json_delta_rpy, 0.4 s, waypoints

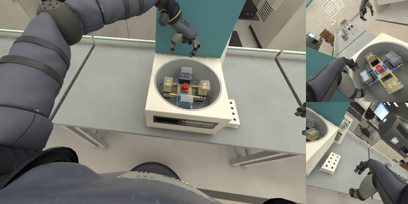R 376 -422 280, 0 0 -100, 99 -15 0, 50, tips 15 14 124, 24 78 125, 6 80 125, -10 41 66, -22 39 59. L 615 -11 296, 0 0 -100, -6 100 0, 63, tips 15 -8 124, 24 -85 125, 6 -85 125, -10 -41 65, -22 -39 59. Base. Camera 118 14 664, 51 11 -85, 21 -98 0

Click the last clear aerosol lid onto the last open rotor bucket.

{"right": {"position": {"x": 0.2, "y": 0.8, "z": 0.3}, "thumb": {"thumb_x": 0.1, "thumb_y": -0.6, "thumb_z": 0.0}, "index": {"index_x": 0.0, "index_y": 0.2, "index_z": 0.0}, "middle": {"middle_x": 0.0, "middle_y": -0.8, "middle_z": 0.0}, "ring": {"ring_x": 0.0, "ring_y": 0.0, "ring_z": -0.6}, "little": {"little_x": 0.3, "little_y": -0.1, "little_z": -0.3}}, "left": {"position": {"x": 7.3, "y": -2.4, "z": -2.0}, "rotation": {"roll": -0.1, "pitch": 0.2, "yaw": 0.9}, "grip": 0.64, "thumb": {"thumb_x": 0.1, "thumb_y": -0.1, "thumb_z": 0.0}, "index": {"index_x": -0.1, "index_y": 0.7, "index_z": -0.1}, "middle": {"middle_x": 0.0, "middle_y": -0.1, "middle_z": 0.0}, "ring": {"ring_x": 0.0, "ring_y": 0.0, "ring_z": 0.1}, "little": {"little_x": 0.2, "little_y": -0.1, "little_z": 0.1}}, "base": {"forward": -0.3, "left": 0.0, "turn_left": 0.0}}
